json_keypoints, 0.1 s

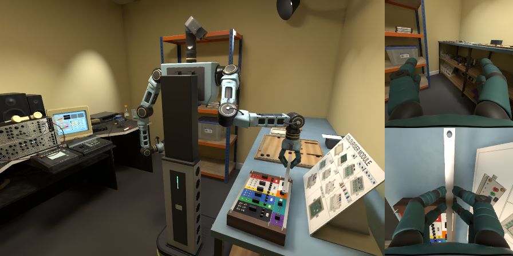R -52 -571 953, 0 0 -100, -5 -100 0, 7, tips 19 -11 130, 19 13 131, -19 13 131, -19 -11 130. L 204 260 848, 83 -54 10, -55 -84 4, 112, tips 19 66 131, 19 -66 131, -19 -66 131, -19 66 131. Base. Camera -1035 -530 1401, 86 42 -28, 44 -90 -2
{"right": {"points": [-53.0, -570.5, 1073.2, -51.8, -557.3, 953.2, -53.2, -584.3, 953.3], "thumb": [18.5, -10.6, 130.4], "index": [18.6, 12.7, 131.0], "middle": [-18.6, 12.5, 131.1], "ring": [-18.6, -10.9, 130.3]}, "left": {"points": [104.4, 325.7, 835.9, 168.3, 205.5, 850.1, 240.6, 315.4, 845.1], "thumb": [18.6, 66.1, 131.1], "index": [18.6, -66.0, 131.1], "middle": [-18.6, -66.0, 131.1], "ring": [-18.6, 66.1, 131.0]}, "base": [0.0, 0.0, 0.000]}

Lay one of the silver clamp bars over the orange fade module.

{"right": {"points": [-134.4, -571.3, 1072.0, -135.0, -561.1, 952.0, -136.2, -581.1, 952.0], "thumb": [18.5, 13.2, 116.6], "index": [18.6, -23.9, 106.2], "middle": [-18.6, -23.7, 106.6], "ring": [-18.6, 23.2, 106.9]}, "left": {"points": [104.3, 325.7, 835.8, 168.2, 205.5, 850.1, 240.5, 315.5, 845.1]}, "base": [0.0, -0.2, 0.000]}
